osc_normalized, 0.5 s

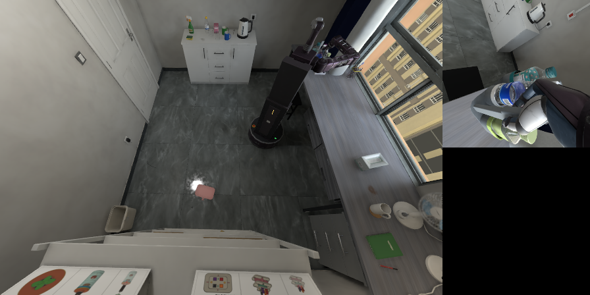R 540 -137 1147, 13 -35 -93, 54 81 -23, 5, tips 16 18 105, 15 40 104, 6 33 62, -8 30 62, -18 35 43. Base. Camera -1433 -194 2148, 36 27 -90, 59 -81 0

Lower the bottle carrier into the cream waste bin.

[-0.001, 0.002, 0.001, 0.000, 0.000, 0.000, 1.00, 0.000, 0.000, 0.000, 0.000, 0.000, 0.000, 0.000, 0.000, 0.000, 0.000, 0.000, 0.000, 0.000, 0.000, 0.000, -0.520, 0.419, 0.447]
